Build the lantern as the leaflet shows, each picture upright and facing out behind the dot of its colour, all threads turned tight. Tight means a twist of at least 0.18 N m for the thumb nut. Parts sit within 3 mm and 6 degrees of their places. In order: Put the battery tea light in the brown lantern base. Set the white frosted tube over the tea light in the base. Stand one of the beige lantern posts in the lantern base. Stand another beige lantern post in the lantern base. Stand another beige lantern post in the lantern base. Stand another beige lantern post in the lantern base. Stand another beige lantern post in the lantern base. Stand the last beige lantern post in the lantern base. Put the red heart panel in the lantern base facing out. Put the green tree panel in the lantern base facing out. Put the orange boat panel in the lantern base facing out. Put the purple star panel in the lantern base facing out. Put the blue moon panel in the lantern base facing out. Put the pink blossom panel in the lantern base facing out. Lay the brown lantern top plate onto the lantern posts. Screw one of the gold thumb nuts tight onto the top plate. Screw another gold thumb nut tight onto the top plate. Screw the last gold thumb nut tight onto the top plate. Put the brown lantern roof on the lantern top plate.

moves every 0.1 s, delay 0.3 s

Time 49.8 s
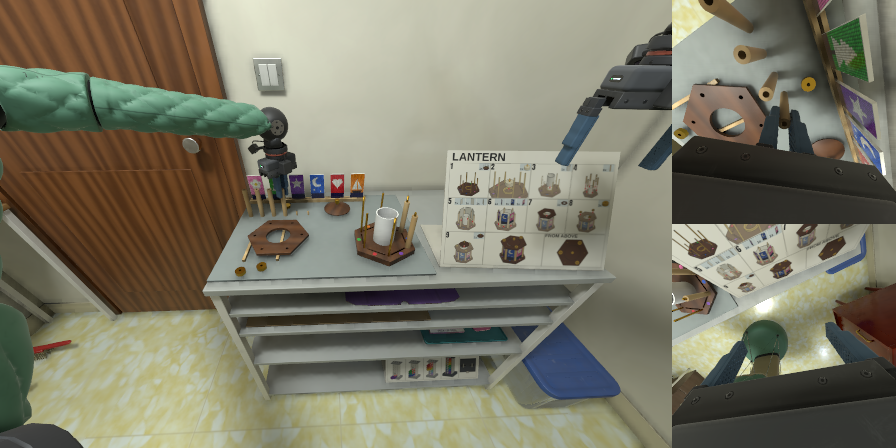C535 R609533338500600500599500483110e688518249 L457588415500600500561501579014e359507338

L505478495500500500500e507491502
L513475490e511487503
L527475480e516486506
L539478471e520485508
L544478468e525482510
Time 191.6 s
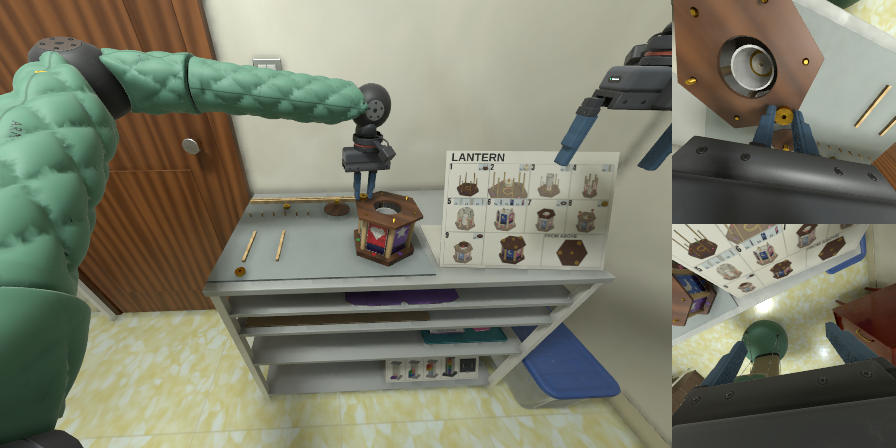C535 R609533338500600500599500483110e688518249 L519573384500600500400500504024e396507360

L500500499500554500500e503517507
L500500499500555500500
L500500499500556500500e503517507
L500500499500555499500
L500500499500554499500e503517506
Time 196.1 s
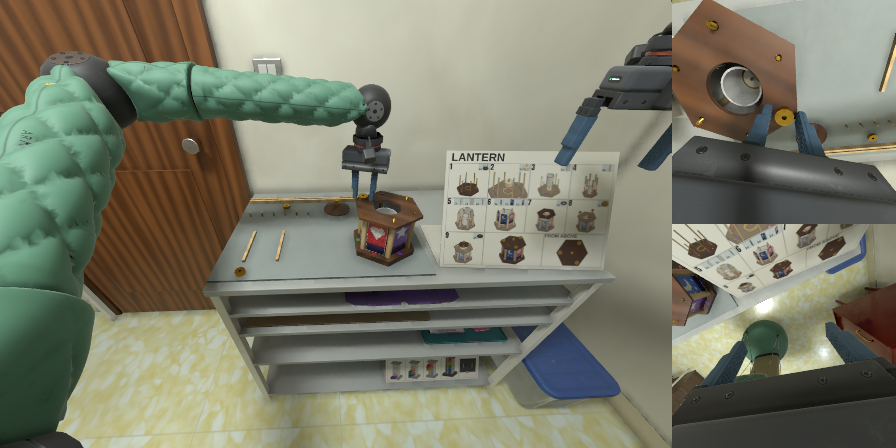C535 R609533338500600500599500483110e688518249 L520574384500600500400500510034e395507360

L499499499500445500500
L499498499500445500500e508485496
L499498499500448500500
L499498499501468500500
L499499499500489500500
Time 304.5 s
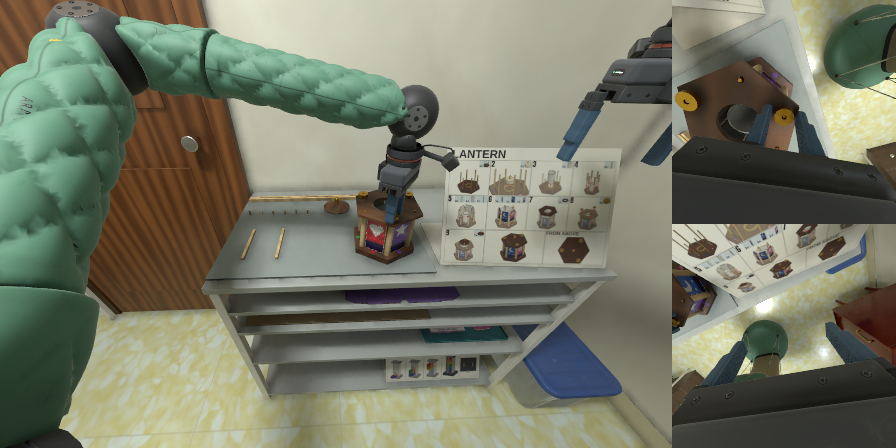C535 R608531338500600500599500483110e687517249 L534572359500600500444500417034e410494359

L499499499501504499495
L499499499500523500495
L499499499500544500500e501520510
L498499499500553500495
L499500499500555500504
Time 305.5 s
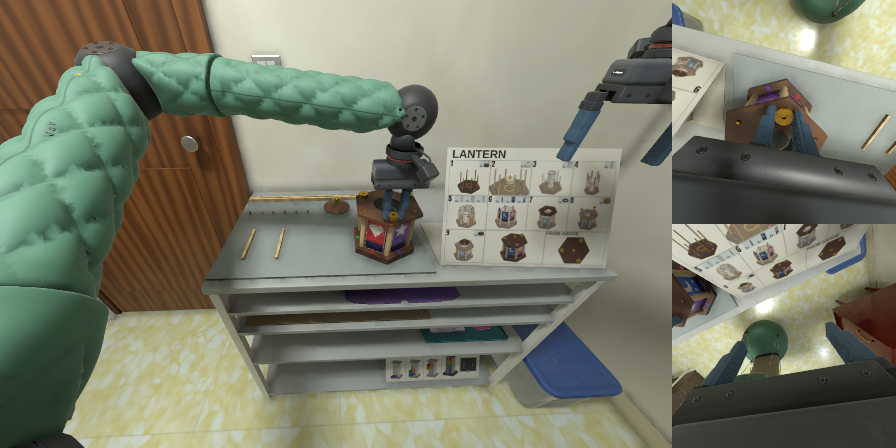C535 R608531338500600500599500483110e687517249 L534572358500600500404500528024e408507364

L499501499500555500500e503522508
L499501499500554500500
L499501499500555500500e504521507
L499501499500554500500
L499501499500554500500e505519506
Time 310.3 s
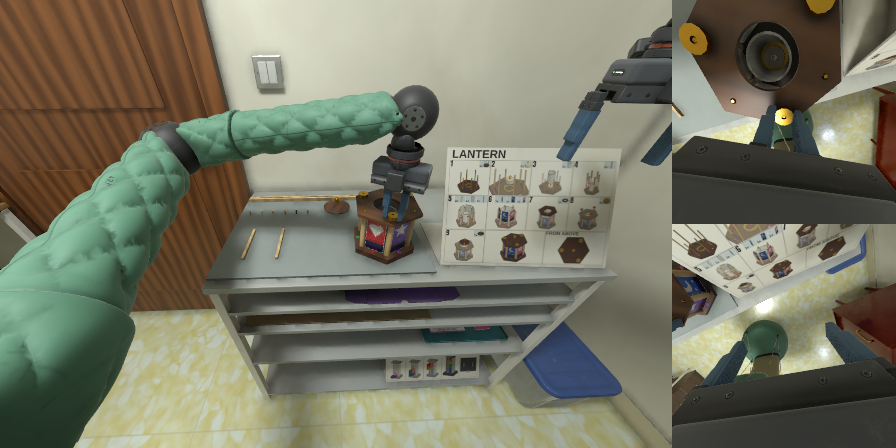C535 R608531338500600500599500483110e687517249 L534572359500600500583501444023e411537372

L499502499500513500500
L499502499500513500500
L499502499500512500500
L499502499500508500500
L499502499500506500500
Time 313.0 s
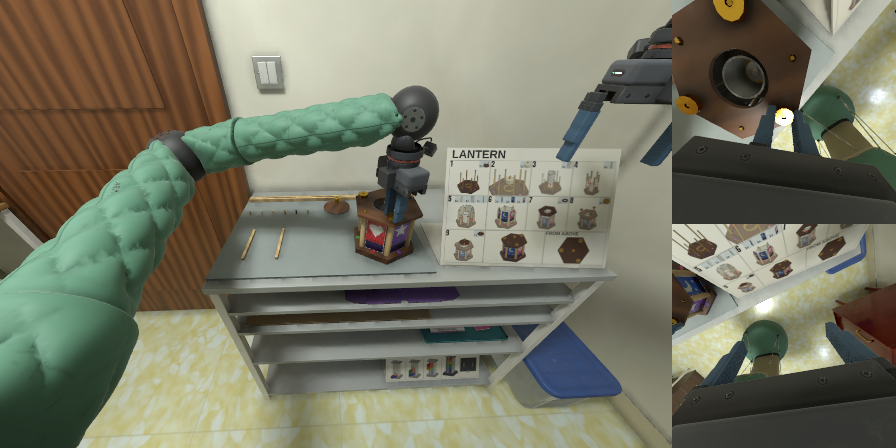C535 R608531338500600500599500483110e687517249 L534572359500600501539501408024e412541373

hold
hold
hold
hold
hold
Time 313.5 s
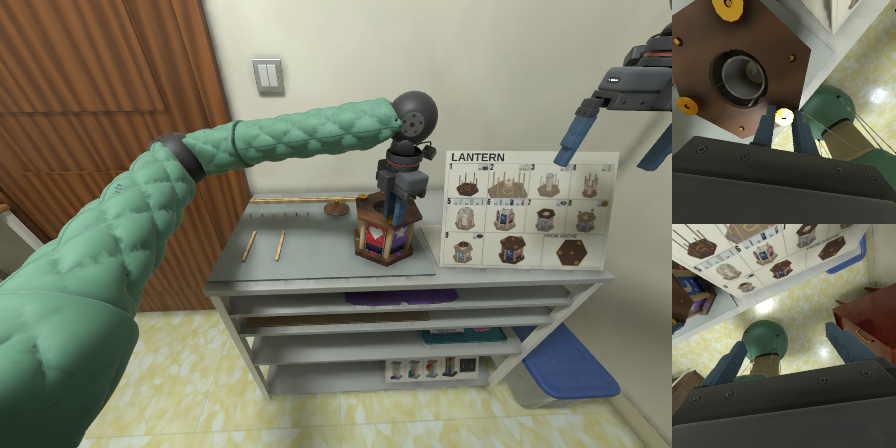C535 R608533338500600500599500483110e688517249 L534574358500600500539501408023e411542373

hold
hold
L499497499
hold
hold
L499497499500500500515
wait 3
L499495500
L499487500
L496480506500498500500
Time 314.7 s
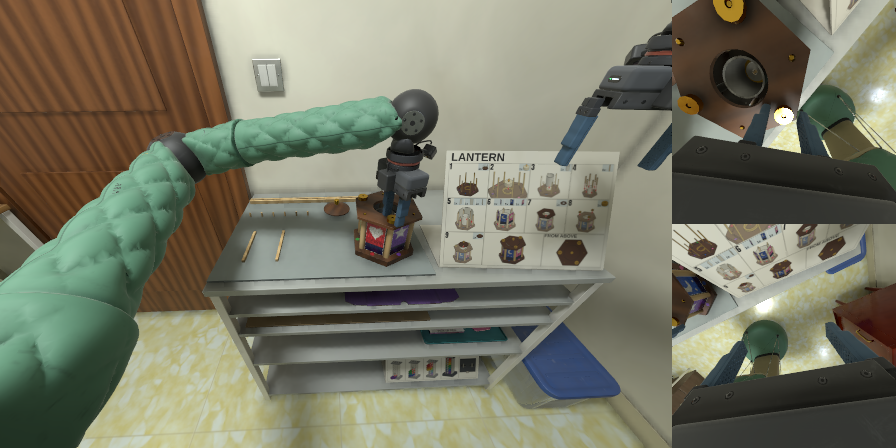C535 R608533338500600500599500483110e688517249 L534574358499600500539501408038e411542373

L489476518500495500500e491489497
L481480533500492500500e479477492
L475490545500491499500e474481490
L472497552500492499500e477498493
L471499555500492500500e481505495
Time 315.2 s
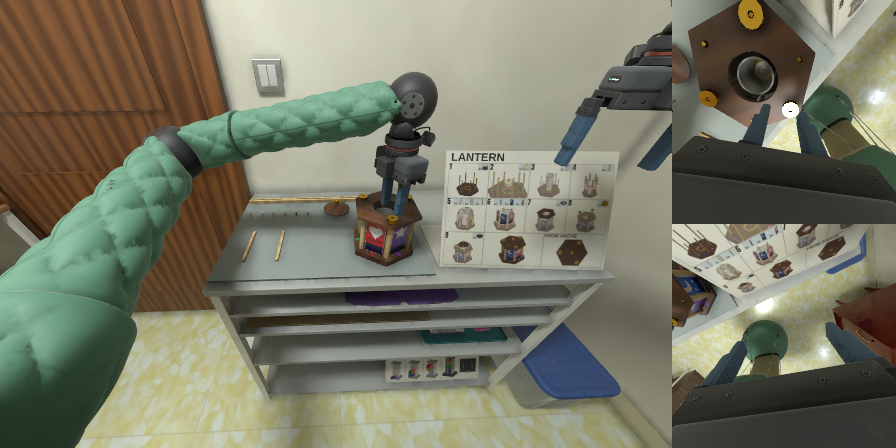C535 R608533338500600500599500483110e687517249 L531565364499600500543500410038e406534371

L472499553501492500500
L471499554501491500500
L472501552500491500500
L471505554500491500500e494508499
L473515549501490500500e494509499
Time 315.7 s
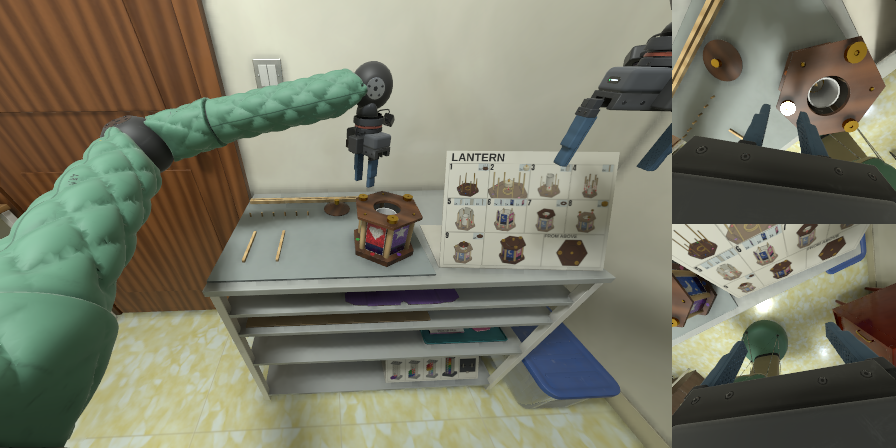C535 R609533338500600500599500483110e688517248 L515564396500600500559500419038e395534367

L477529542501489500500e497516501
L483540531501489500500e498523502
L490545517501491500500e499523502
L496541506501493500500
L498534501501495500500
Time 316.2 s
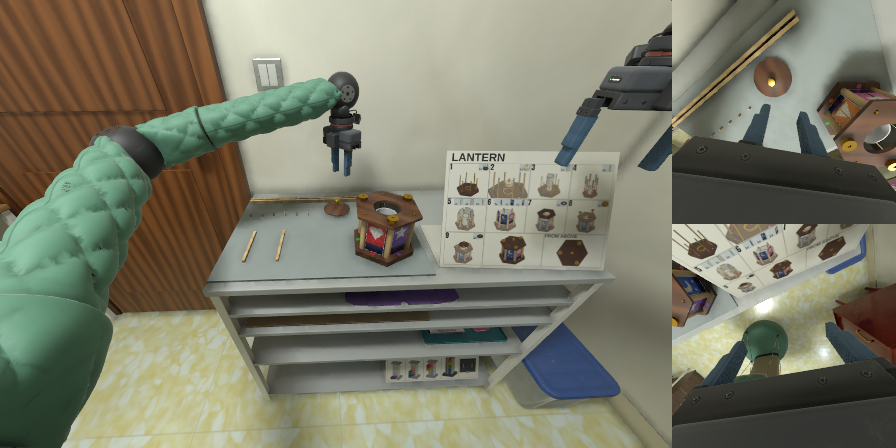C535 R609533338500600500599500483110e688518248 L503574420500600499572499431038e390541366

L499523499501497500500
L499515499500498500500
L500507499
L500502499
hold
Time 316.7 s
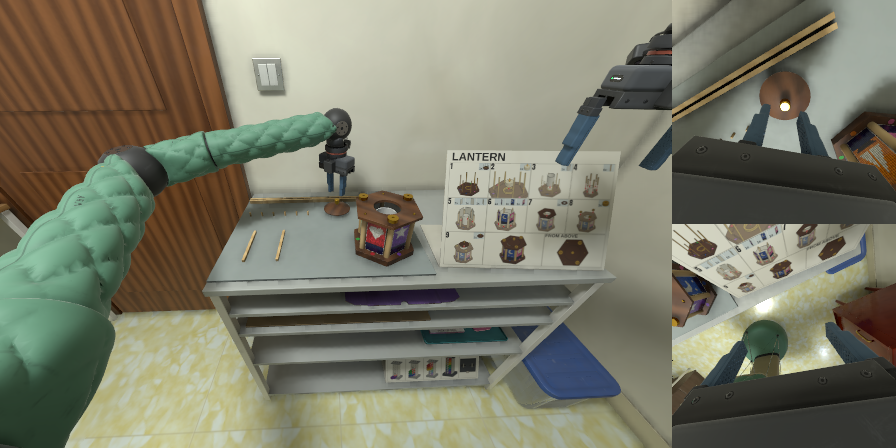C535 R609533337500600500599500483110e688518248 L502593423500600500579500439038e389548366

hold
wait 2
L499505499500499500497
L499511499
L499513499
L499510499
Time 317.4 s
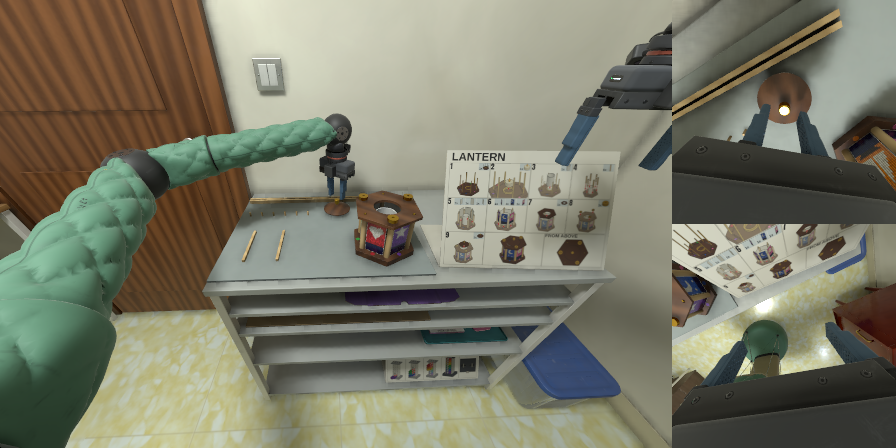C535 R609533337500600500599500483110e688517248 L502595423500600500580500439038e389549366

L499505499
hold
hold
L499498499500501499478
hold
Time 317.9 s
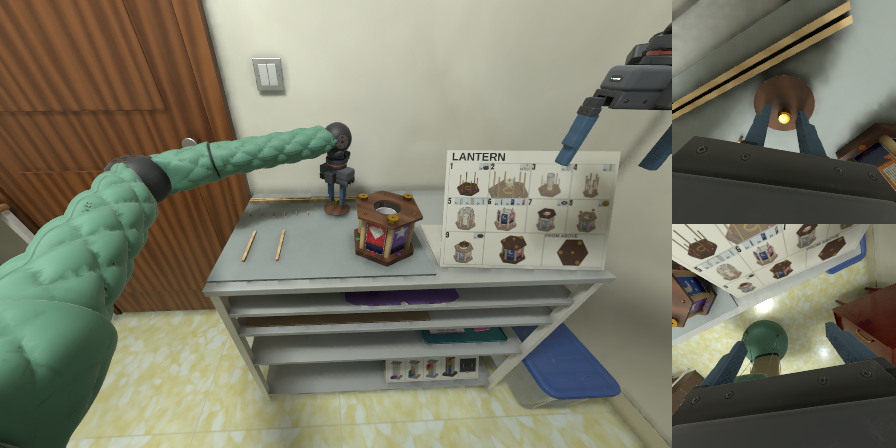C535 R609533337500600500599500483110e688517248 L502600423500600500580500440035e389552366

L499499500500500500500
hold
L500498499
L499491499500500500495e505495502
L499481499
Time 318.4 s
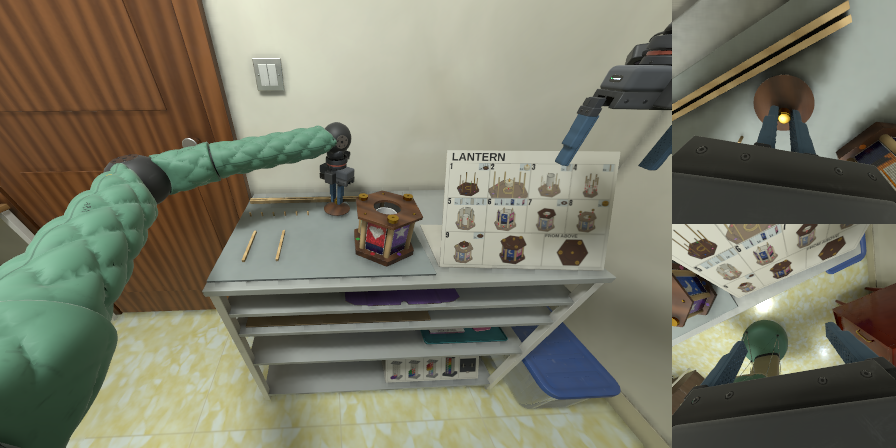C535 R609533337500600500599500483110e688517248 L502600423500600500579500439017e389552366

L499464499
L499451498
L501442497e510475502
L503441494e512472502
L511446483
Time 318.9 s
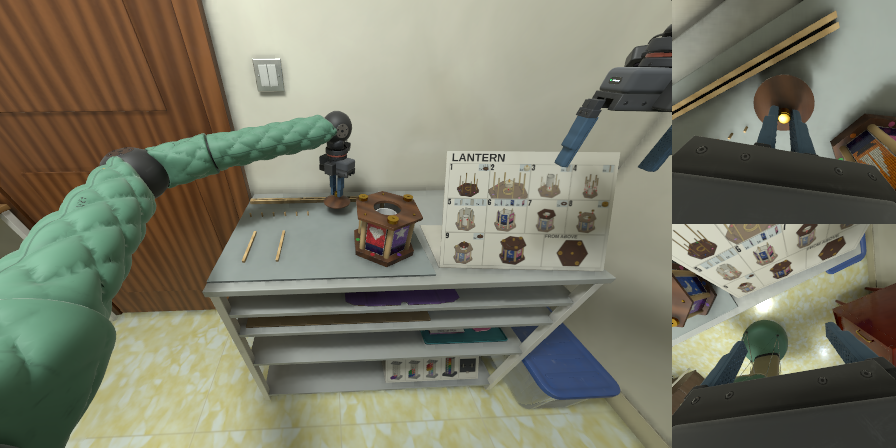C535 R609533337500600500599500483110e688518248 L502583423500600500579500439017e389546366

L519456471
L527472460
L532486453e518491505
L534494449
L533497450
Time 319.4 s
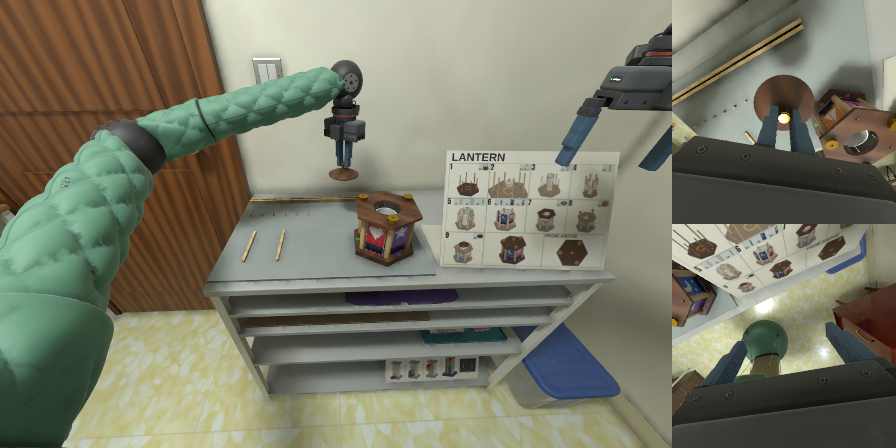C535 R609533337500600500599500483110e688518248 L512561408500600500579500439017e395533367

L531499453
L529499457e524499507
L525499463e522498506
L519500470e520500505
L512506479e513504504
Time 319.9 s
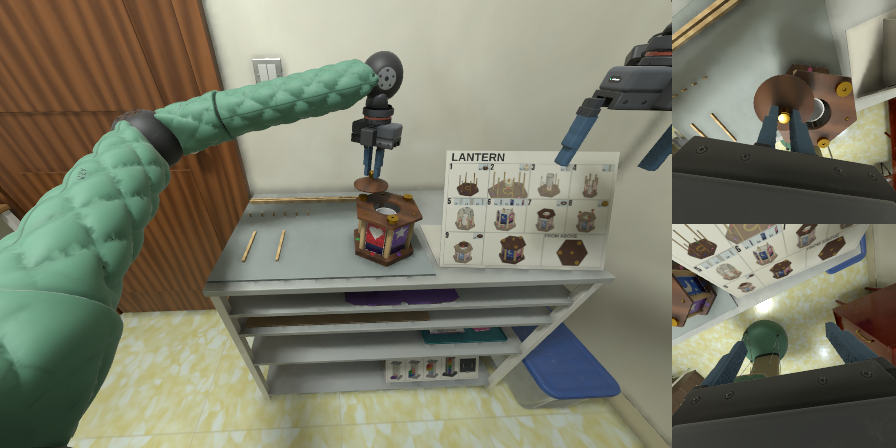C535 R609533338500600500599500483110e688517248 L528560385500600500579500439017e405530370

L506511489e507507503
L501511496
L499507499
L499502499
hold
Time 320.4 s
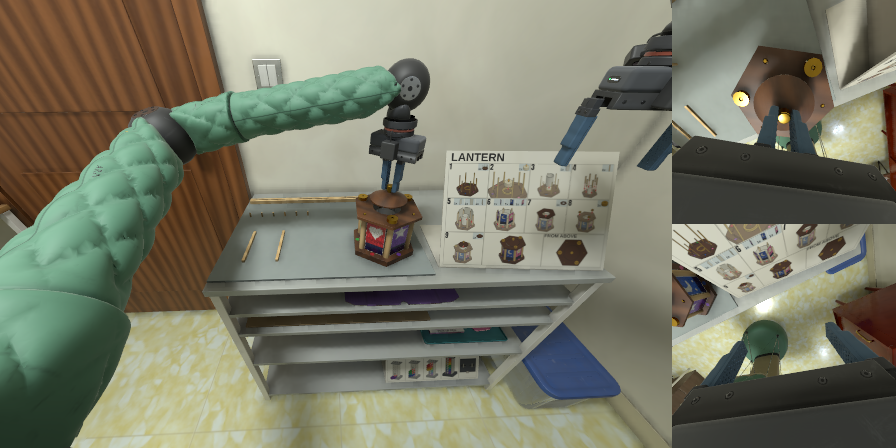C535 R608533338500600500599500483110e688517249 L535564376500600500579500439017e410530371

hold
hold
hold
L498500499
L498502498
L498502498
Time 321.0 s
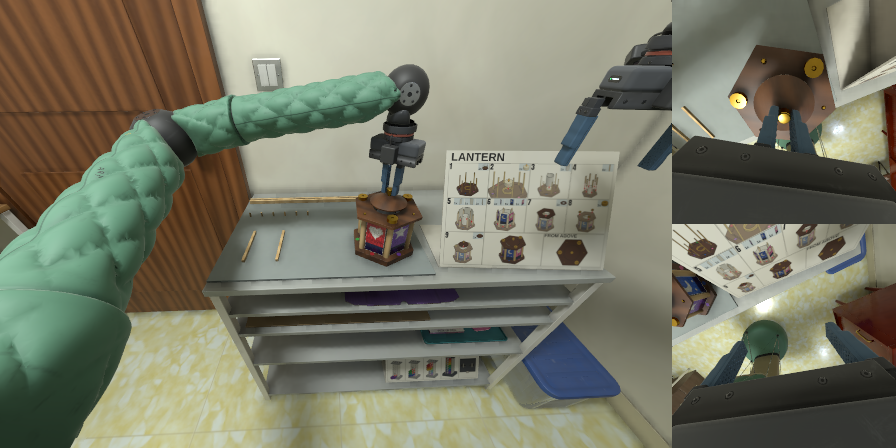C535 R608533338500600500599500483110e688517249 L535565376500600500579500439017e410531371

L498501499
L499501499
L499502499
L499503499
L499503499
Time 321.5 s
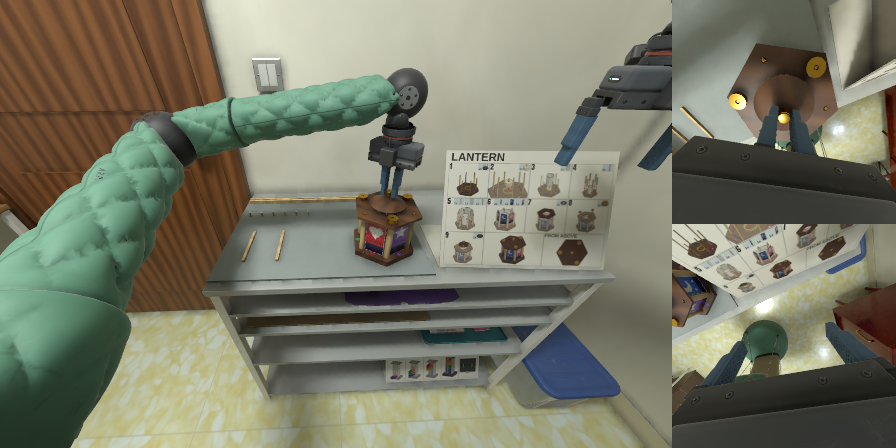C535 R608533338500600500599500483110e688517249 L534567376500600500579500439017e410532371

hold
hold
hold
L499499499501500500523
hold
hold
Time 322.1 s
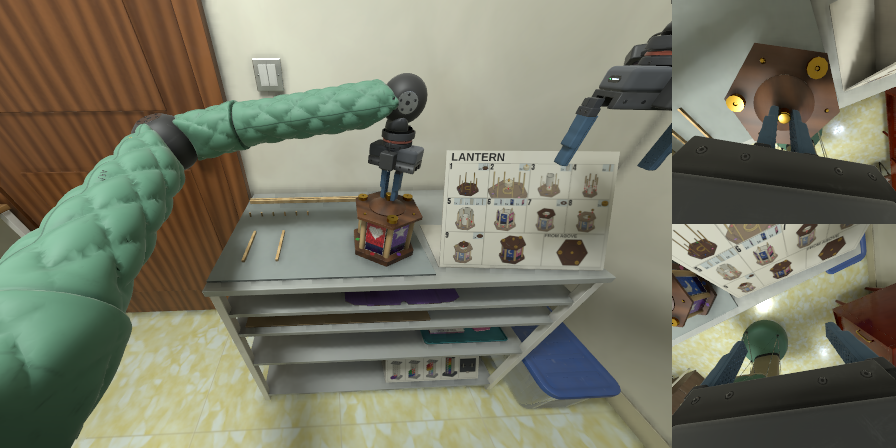C535 R608533338500600500599500483110e688517249 L534569376500600500579500439017e410532371

hold
hold
hold
L498494499
L498486499
L492480489
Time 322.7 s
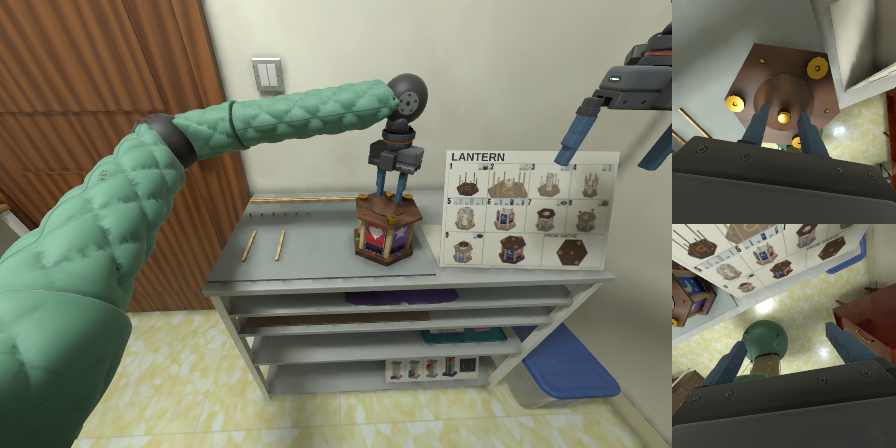C535 R608533338500600500599500483110e688517249 L534569376500600501579500439040e410532371

L480478471e486492495
L470477458e475488491
L466476452e473489490
L468478453e475490490
L471480458499500500500
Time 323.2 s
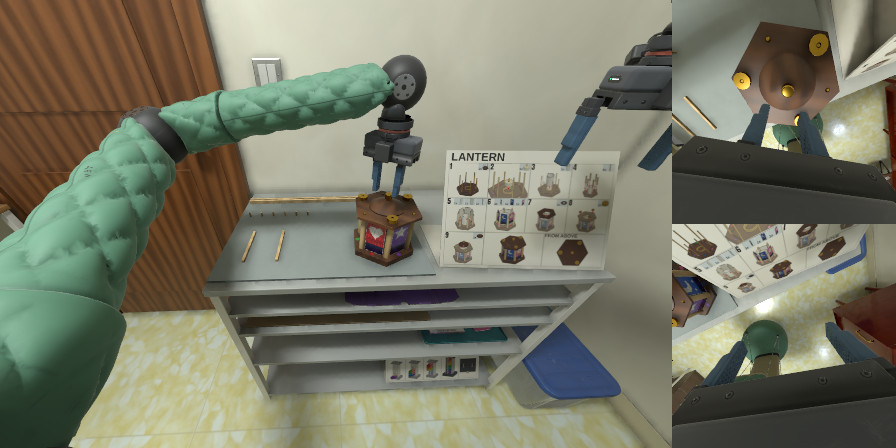C535 R608533337500600500599500483110e688517249 L525558363500600501579500439040e403527368

L478484467
L485489478
L492494488
L496497495
hold
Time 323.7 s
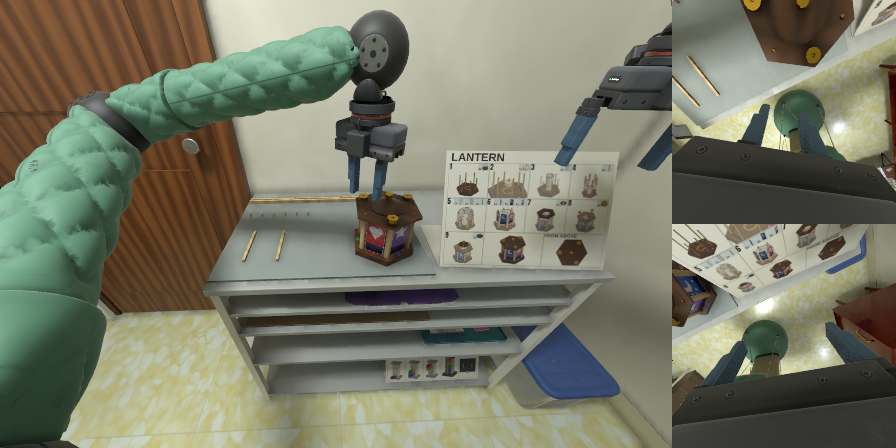C535 R609533338500600500599500483110e688518249 L514550346500600501579500439040e392522364

hold
hold
hold
hold
hold
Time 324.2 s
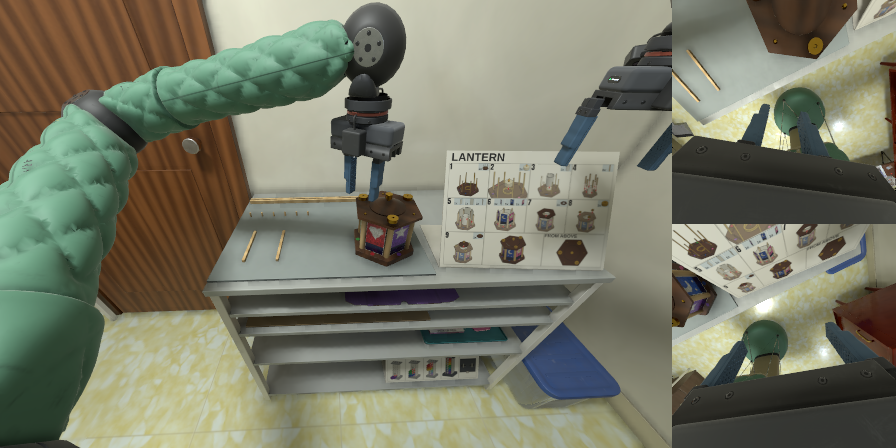C535 R609533338500600500599500483110e688517249 L513550345500600500579500439040e392522363

hold
hold
hold
hold
hold
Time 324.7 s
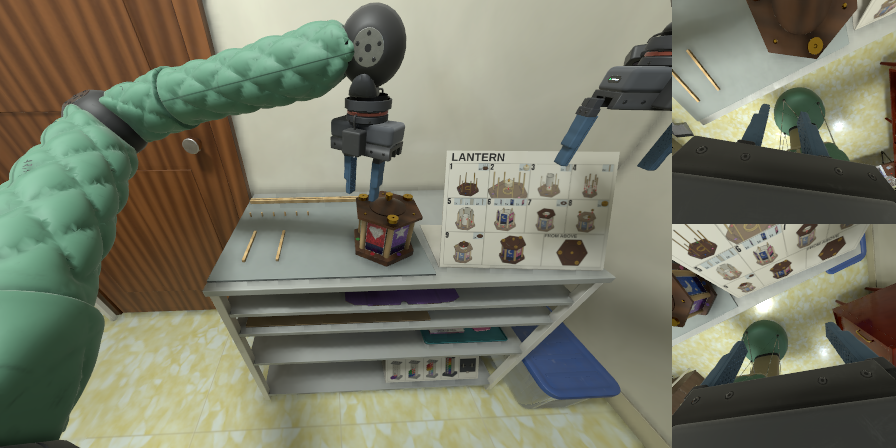C535 R609533338500600500599500483110e688517249 L513550345500600500579500439040e392522363

done
